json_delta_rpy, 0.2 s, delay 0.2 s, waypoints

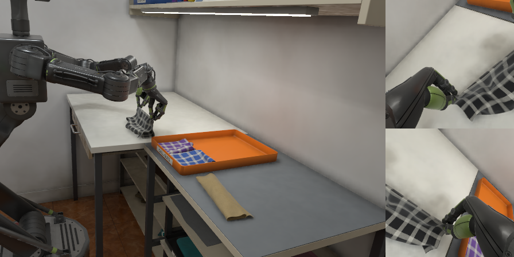R 548 -114 891, -20 -2 -98, 98 4 -20, 0, tips 15 38 125, 25 49 125, 7 51 126, -10 43 56, -22 42 51. L 550 112 890, -21 1 -98, -97 10 21, 0, tips 13 -39 125, 24 -49 125, 5 -51 125, -10 -43 56, -22 -42 51. Base. Camera 68 -1512 1318, 42 86 -30, 91 -42 7

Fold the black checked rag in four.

{"right": {"position": {"x": 38.0, "y": -1.4, "z": -39.6}, "rotation": {"roll": 0.0, "pitch": 2.1, "yaw": 0.0}, "thumb": {"thumb_x": 2.0, "thumb_y": 24.6, "thumb_z": -9.9}, "index": {"index_x": -3.8, "index_y": -9.2, "index_z": -3.8}, "middle": {"middle_x": -1.5, "middle_y": -10.7, "middle_z": -5.4}, "ring": {"ring_x": -0.1, "ring_y": 0.3, "ring_z": -0.2}, "little": {"little_x": 0.4, "little_y": 0.0, "little_z": 0.0}}, "left": {"position": {"x": 39.0, "y": 1.4, "z": -41.3}, "rotation": {"roll": 0.0, "pitch": 0.1, "yaw": 0.0}, "thumb": {"thumb_x": 4.0, "thumb_y": -22.6, "thumb_z": -9.0}, "index": {"index_x": -3.9, "index_y": 10.4, "index_z": -4.5}, "middle": {"middle_x": 0.4, "middle_y": 9.7, "middle_z": -5.3}, "ring": {"ring_x": 0.7, "ring_y": 0.5, "ring_z": -0.1}, "little": {"little_x": 0.4, "little_y": 0.0, "little_z": -0.1}}, "base": {"forward": 0.0, "left": -0.2, "turn_left": 0.0}}
